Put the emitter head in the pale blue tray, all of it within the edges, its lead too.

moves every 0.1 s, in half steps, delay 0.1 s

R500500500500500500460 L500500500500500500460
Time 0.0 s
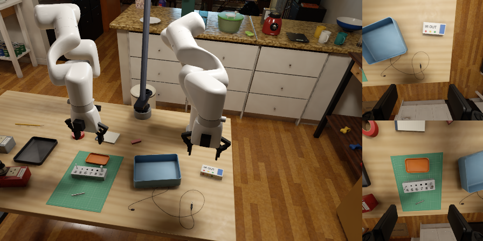C538 R421678439500600500598500481089e381586534 L532666414500600500598500480089e503592516

R514506500500498500460 L502516492500506500460
R534516498500492500460 L504540482500514500460
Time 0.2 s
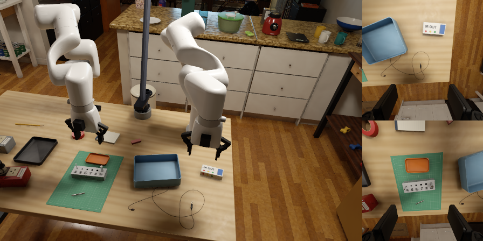C538 R421678439500600500598500481089e381586534 L532666413500600500598500480089e503592516

R562530498500486500500 L506572470500524500500
R578538496500484500460 L508594458500532500460
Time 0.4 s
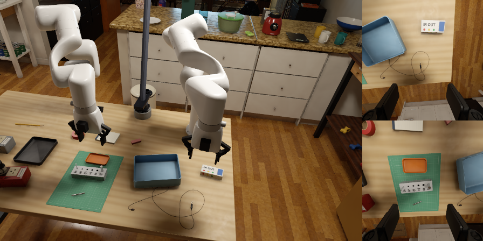C538 R425680439500600500599500484080e382586532 L532671411500600500597500475082e505591514

R590544496500482500460 L508606454500536500460e556490430
R594546496500480500468 L506606450498538500460e526506422
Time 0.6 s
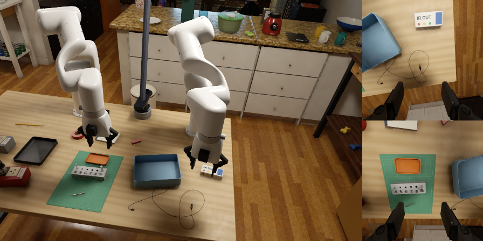C538 R433683438500600500599500489063e384587528 L533680407500600501593501464065e510590509

R594546496498480500500 L502600452496538500463
R592544496498482500500 L506596458496534500500
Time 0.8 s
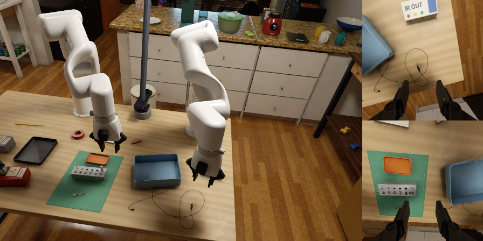C538 R442688438500600501600500496045e387590523 L533690402500600501588501452047e514590501

R588544496498482500500 L508586468496528500500
R582544496500482500500 L504570480498520500500
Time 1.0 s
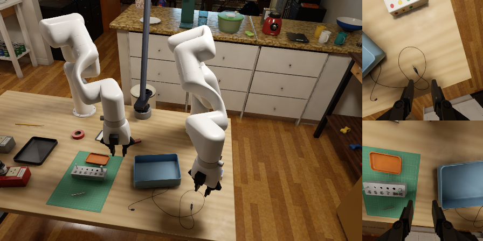C538 R451692438500600500600500503036e390592518 L534699399500600501582501443029e511593494

R562540496500486500500 L502542490498512500500
R546534498500490498500 L502520496
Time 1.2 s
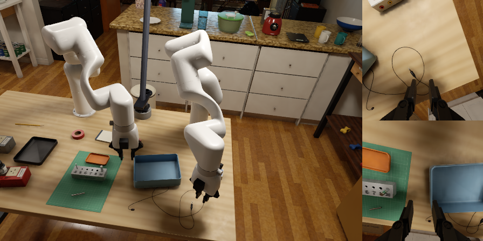C538 R459697437500600500600500508036e393596513 L534706397500600501578501438024e509596488

R526524500
R510512498
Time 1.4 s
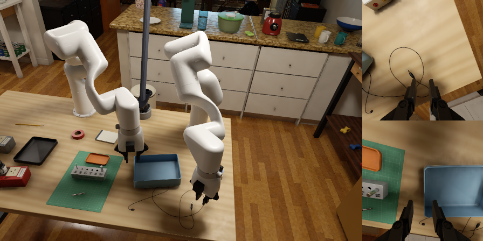C538 R463700437500600501599500511036e396599510 L534707397500600500577500437024e508597487

R504504500498500500500
hold
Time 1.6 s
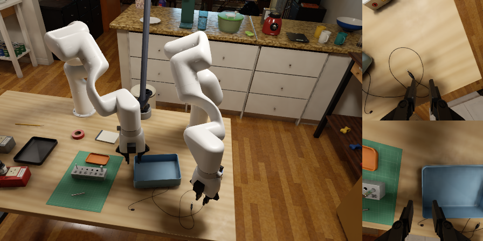C538 R464701437500600500599500511036e397599509 L535707397500600500577500437024e508597487

hold
hold
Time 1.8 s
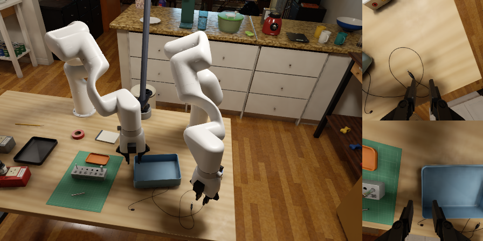C538 R464701437500600500599500511036e397599510 L535707397500600500577500437024e508597487

R498502500 L500504500
R498522500 L500522500e500506490
R500544500 L500546502e494514478
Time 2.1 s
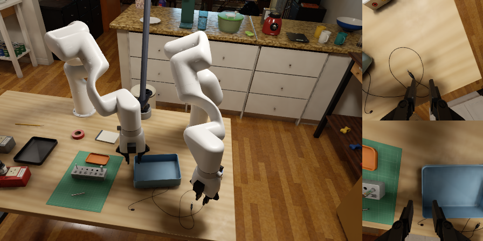C538 R464701437500600500599500511036e397599510 L534707397500600500577500437024e508597487

R498564502 L500562502e490522472
R502566500 L500562502
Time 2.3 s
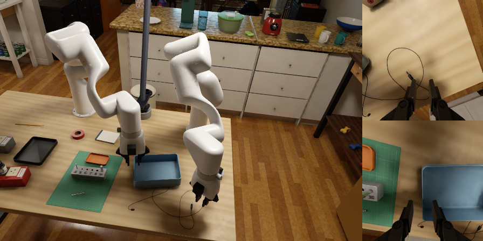C538 R463705437500600500599500511036e397601508 L535711397500600500577500437024e507599485

R502554500 L502550500
R500540502 L502534500
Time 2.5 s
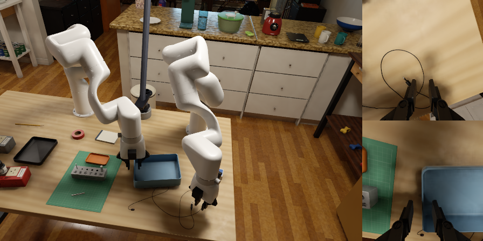C538 R464711437500600500599500511036e398603506 L534717397500600501577500437024e506601482

R500516500 L500520500
L500512500
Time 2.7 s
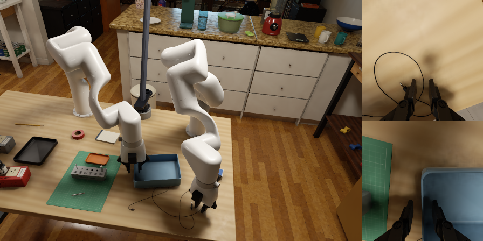C538 R464716437500600500599500511036e399604505 L535721397500600501577500437024e505603480

R498502500 L498508500
L498510500
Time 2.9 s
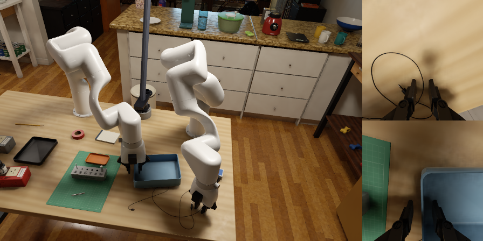C538 R464716437500600500599500511036e399604504 L535722397500600500578500437024e505603480

R500500500
hold
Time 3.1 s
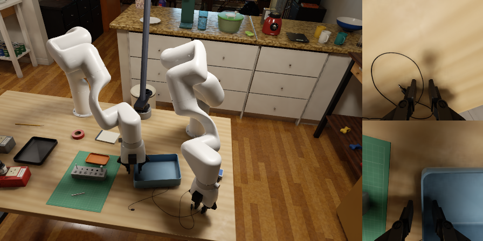C538 R463716437500600500599500511036e399604504 L535722397500600500578500437024e505603480

hold
R500500500500500500464 L498508500
L498504500500500500490
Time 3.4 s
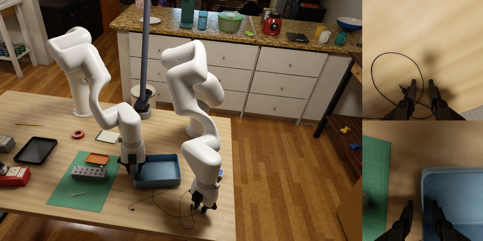C538 R463716437500600500599500511036e399604504 L535722397500600500578500437024e505603480

L498504500500500500490
L498504500500500500490
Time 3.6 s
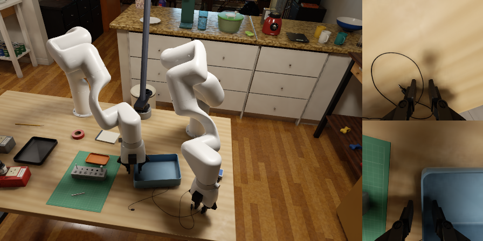C538 R463716437500600500599500511036e399604504 L535722397500600500578500437024e505603480

L498504502500500500479
hold
